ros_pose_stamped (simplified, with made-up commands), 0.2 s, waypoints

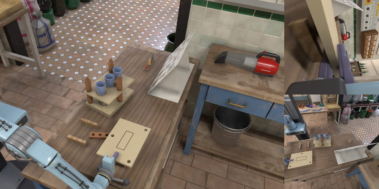R 731 140 77, 1 100 -5, 0 5 100, 10. Base. Camera 1038 -425 1049, -25 69 -68, 93 37 4
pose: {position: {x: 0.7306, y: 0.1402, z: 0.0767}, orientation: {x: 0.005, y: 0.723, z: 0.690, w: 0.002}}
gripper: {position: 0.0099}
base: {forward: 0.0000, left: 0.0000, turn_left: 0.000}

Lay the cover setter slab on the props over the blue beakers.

pose: {position: {x: 0.7302, y: 0.1370, z: 0.1013}, orientation: {x: 0.037, y: 0.703, z: 0.709, w: 0.035}}
gripper: {position: 0.0001}
base: {forward: 0.0000, left: 0.0001, turn_left: 0.000}
